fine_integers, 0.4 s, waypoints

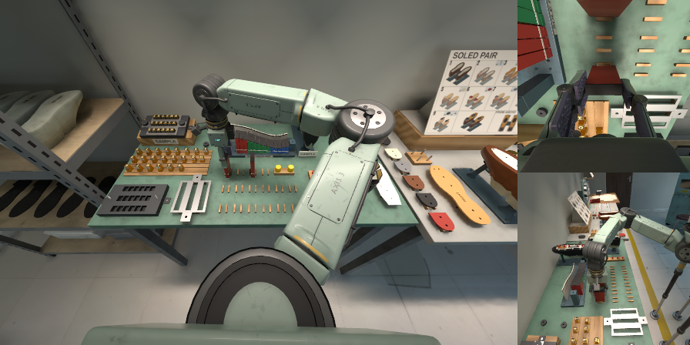R 678 135 87, 0 0 -100, -100 -3 0, 50. Base. Head 1 50. Camera 233 2 543, 64 1 -77, 2 -100 0
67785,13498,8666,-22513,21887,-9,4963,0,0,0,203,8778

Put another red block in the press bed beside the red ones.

69943,13254,16006,-22507,21882,1,4473,3,-8,0,207,8777
